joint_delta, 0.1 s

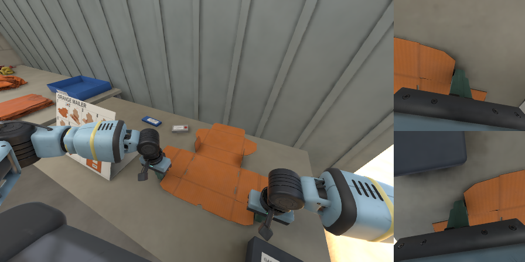R joints 107 37 -101 118 74 -79 89, 405 -136 16, 0 -1 -100, 10 100 -1, 0. L joints 109 54 -102 112 78 -75 53, 451 264 16, 0 0 -100, 12 99 0, 0. Torso joints 399. Base. Camera 198 24 533, 73 22 -64, 28 -96 0

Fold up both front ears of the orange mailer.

R491495504493496515498500 L500494491498505521503500 B500500500
